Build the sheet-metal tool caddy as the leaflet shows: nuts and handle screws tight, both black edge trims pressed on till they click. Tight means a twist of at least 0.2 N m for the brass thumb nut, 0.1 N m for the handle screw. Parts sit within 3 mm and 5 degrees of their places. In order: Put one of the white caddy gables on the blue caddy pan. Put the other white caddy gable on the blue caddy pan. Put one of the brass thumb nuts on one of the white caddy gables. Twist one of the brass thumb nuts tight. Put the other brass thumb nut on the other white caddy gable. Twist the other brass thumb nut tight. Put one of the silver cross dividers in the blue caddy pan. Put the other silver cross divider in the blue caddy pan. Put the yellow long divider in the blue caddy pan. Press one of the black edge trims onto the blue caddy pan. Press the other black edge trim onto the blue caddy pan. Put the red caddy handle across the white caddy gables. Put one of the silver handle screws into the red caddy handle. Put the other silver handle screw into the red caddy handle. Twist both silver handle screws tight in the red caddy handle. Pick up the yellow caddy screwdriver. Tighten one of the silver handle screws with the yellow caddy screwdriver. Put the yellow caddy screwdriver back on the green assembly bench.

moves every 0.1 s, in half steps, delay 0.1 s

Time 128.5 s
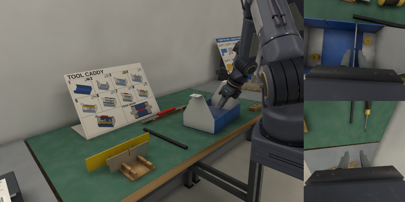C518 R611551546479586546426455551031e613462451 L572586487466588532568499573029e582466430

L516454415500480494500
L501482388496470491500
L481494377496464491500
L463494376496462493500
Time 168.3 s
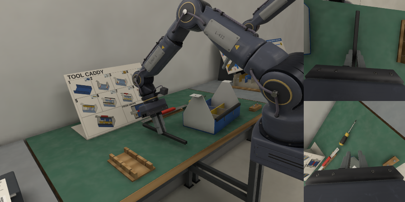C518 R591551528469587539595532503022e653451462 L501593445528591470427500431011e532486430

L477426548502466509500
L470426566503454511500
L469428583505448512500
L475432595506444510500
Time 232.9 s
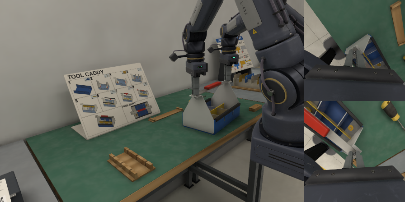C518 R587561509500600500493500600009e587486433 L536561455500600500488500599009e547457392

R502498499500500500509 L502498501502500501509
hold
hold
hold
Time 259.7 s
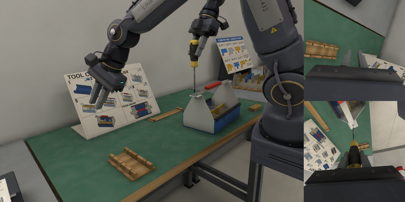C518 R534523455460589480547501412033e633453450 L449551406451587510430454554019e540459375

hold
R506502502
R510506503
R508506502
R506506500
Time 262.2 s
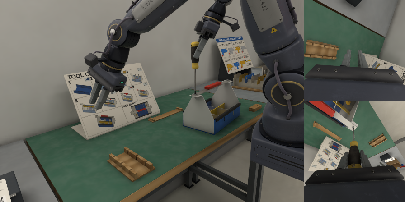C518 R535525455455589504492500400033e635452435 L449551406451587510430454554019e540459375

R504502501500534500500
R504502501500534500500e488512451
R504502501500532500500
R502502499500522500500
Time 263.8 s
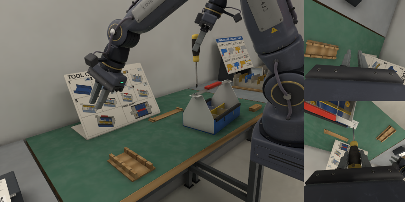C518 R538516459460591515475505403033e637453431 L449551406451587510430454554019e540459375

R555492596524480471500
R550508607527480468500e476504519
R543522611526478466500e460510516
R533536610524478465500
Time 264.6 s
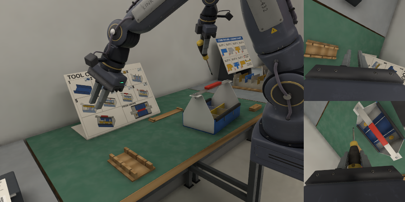C518 R554527503499592539518539410033e619458443 L449551406451587510430454554019e540460375

R511574590517480461500
R508580585517480461500
R505584580515480460500e413566522
R505584576513480460500e415576525
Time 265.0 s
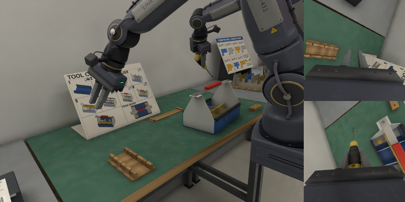C518 R556544523520584551544539419033e601470449 L449551406451587510430454554019e540459375

R504586571511482459500
R501592566511482459500
R500590562509484459500
R499594560508486456500
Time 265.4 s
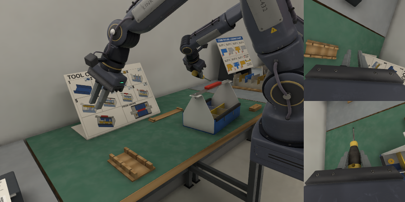C518 R556564538537571560565526429033e585491457 L449551406451587510430454554019e540459375

R498592555507486458500
R498588547506486460500
R498582539505490464500
R500574525504494478500
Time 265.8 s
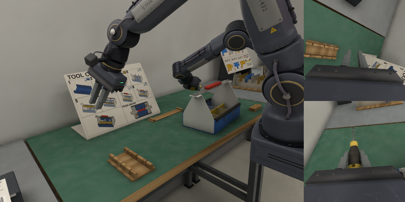C518 R555584550551554567577505437033e577518466 L449551406451587510430454554019e540459375

R501562513502496492500
R501552504
R502544501
R502528499
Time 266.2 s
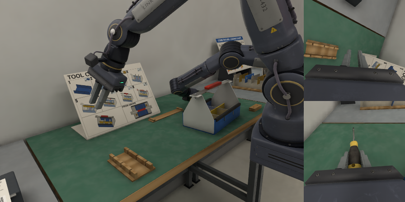C518 R555597553554549569579500438033e576529469 L449551406451587510430454554019e540459375

R502516499500500500521
R502508501
R504502501
R504502501499500502500
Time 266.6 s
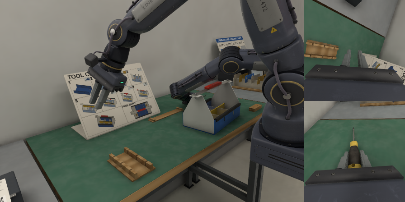C518 R555600552554549569579500438033e576531470 L449551406451587510430454554019e540459375

hold
hold
hold
hold
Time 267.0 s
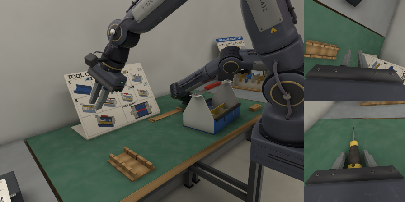C518 R555601553554549568579501438054e576531470 L449551406451587510430454554019e540459375

R495478488
R486454476
R479430463499500504500e494454467
R484418460498502508500
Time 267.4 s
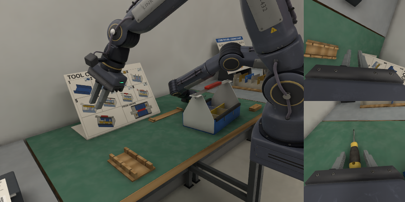C518 R552592548553550568579501438054e575524465 L449551406451587510430454554019e540459375

R509426467496502524500
R537438477492502539500
R555444480490502547500
R562442477488504553500
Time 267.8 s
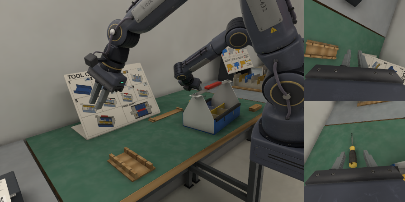C518 R557578542538565565575519437054e582497457 L449551406451587510430454554019e540459375

R569440475484506558500
R574442472482506559500
R576444473481508555500
R578442473479508556500
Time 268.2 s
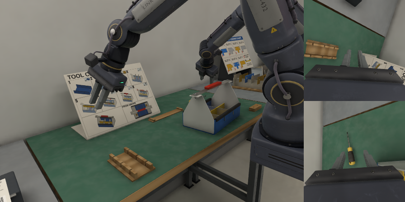C518 R572565536508583555559541430054e606467456 L449551406451587510430454554019e540459375

R574448472479508554500
R573448474478508552500
R563454475480508544500
R548466484485506533500
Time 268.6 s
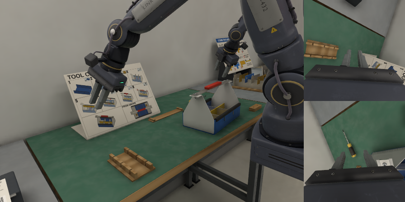C518 R587554530477587543537549421054e642452461 L449551406451587510430454554019e540459375

R530478489490504520500
R514490495
R505498497498500501500
hold
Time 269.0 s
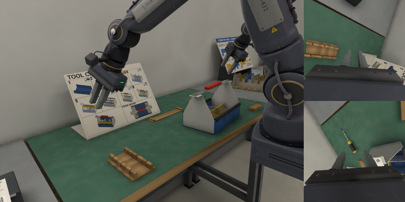C518 R590551529469586540531548418054e653451463 L449551406451587510430454554019e540459375

hold
hold
hold
hold
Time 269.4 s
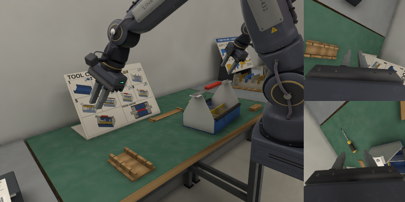C518 R590551529469587539531548418054e653451463 L449551406451587510430454554019e540459375

hold
hold
hold
hold
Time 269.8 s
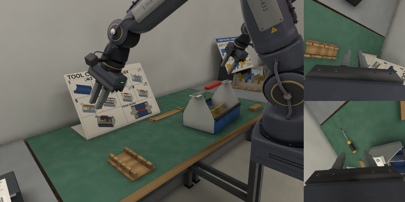C518 R590551529469587539531548418054e653451463 L449551406451587510430454554019e540459375

done
